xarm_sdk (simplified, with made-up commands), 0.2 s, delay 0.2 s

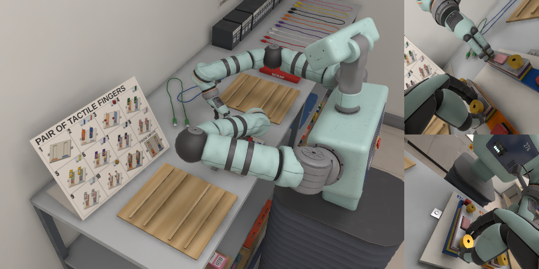R 471 -49 918, 0 0 -100, -94 34 0, 26, tips 13 20 104, 18 59 106, 3 59 105. L 389 54 917, 0 0 -100, -100 9 0, 26, tips 13 -20 104, 18 -59 106, 4 -59 105. Base. Camera 11 926 1847, 36 -64 -68, -87 -50 1
right.set_servo_cartesian([471.5, -48.6, 918.1, 179.9, -0.3, -109.9])
right.set_gripper_position(273)
right.move_thumb(12.5, 20.1, 104.2)
right.move_index(17.7, 58.7, 105.8)
right.move_middle(3.4, 58.5, 105.5)
left.set_servo_cartesian([389.0, 54.4, 917.5, -179.8, 0.3, -94.9])
left.set_gripper_position(277)
left.move_thumb(13.0, -20.1, 104.1)
left.move_index(17.6, -59.0, 105.7)
left.move_middle(3.8, -59.0, 105.1)
base.move(0.0, 0.0, 0.0)

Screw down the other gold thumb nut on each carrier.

right.set_servo_cartesian([471.9, -49.2, 917.4, 180.1, 0.0, -113.3])
right.set_gripper_position(30)
right.move_thumb(13.1, 27.1, 103.8)
right.move_index(17.8, 50.8, 104.5)
right.move_middle(3.4, 53.8, 104.5)
left.set_servo_cartesian([389.3, 54.1, 917.0, -180.0, 0.2, -98.0])
left.set_gripper_position(173)
left.move_thumb(13.0, -24.1, 104.1)
left.move_index(17.6, -53.9, 105.3)
left.move_middle(3.8, -52.9, 105.2)
base.move(0.0, 0.2, 0.0)
